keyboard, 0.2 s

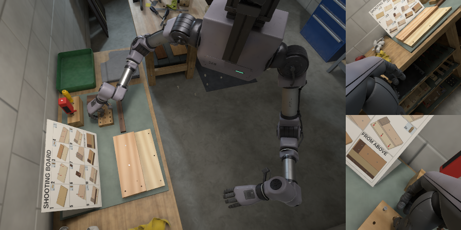R -429 1034 571, 0 100 -1, -93 0 -37, 14, tips 15 32 124, 22 62 126, 5 61 125, -11 40 66, -27 38 59. L 318 948 121, 0 100 0, 100 0 8, 88, tips 15 5 124, 25 -98 126, 5 -98 125, -15 -99 122, -38 -94 107. Base. Camera 1109, 2 87 49, 100 -2 0

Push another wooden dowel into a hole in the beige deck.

R> f12 s1
